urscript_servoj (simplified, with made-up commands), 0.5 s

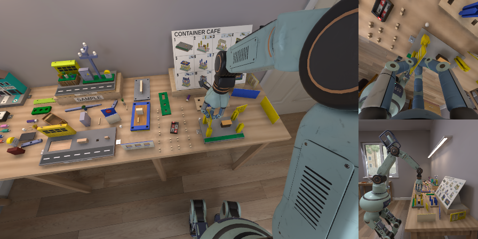R joints -10 20 106 3 49 86, 425 92 896, -8 6 -99, 20 -98 -7, 1, tips 0 -10 147, 7 4 145, -6 4 146. Torso joints 214. Base. Camera 45 213 1448, 54 2 -84, 4 -100 0
servoj([-0.1664, 0.3429, 1.8417, 0.0563, 0.8570, 1.4956])
rq_move(252)
set_thumb([0.000, -0.010, 0.147])
set_index([0.007, 0.004, 0.145])
set_middle([-0.006, 0.004, 0.146])
set_torso([0.214])
set_base([0.000, 0.000, 0.0000])

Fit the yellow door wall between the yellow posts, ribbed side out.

servoj([-0.1672, 0.3545, 1.9523, 0.0630, 0.6561, 1.4751])
rq_move(255)
set_thumb([-0.001, 0.002, 0.140])
set_index([0.004, -0.005, 0.141])
set_middle([-0.001, -0.006, 0.140])
